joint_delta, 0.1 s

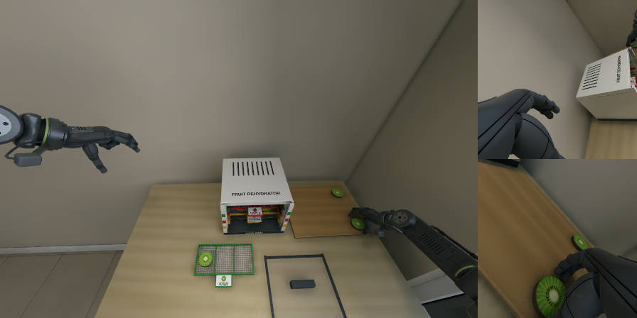R joints 15 58 -31 57 96 -33 -44, 477 -526 25, 0 0 -100, 99 17 0, 67, tips 13 0 105, 20 79 105, 5 79 105, -8 34 55, -18 33 50. L joints 92 83 -78 111 111 -56 -20, 482 296 422, 14 -15 -98, -68 70 -21, 77, tips 13 6 104, 20 -84 105, 5 -84 105, -8 -33 55, -18 -33 50. Torso joints 921. Base. Camera 137 -3 718, 74 -3 -67, -4 -100 0

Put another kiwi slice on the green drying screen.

R501499501498501499497499t500500500i500499500m500499500r500500500l500500500 Lt500501500i500499500m500500500r500500499l500500500 B500500500
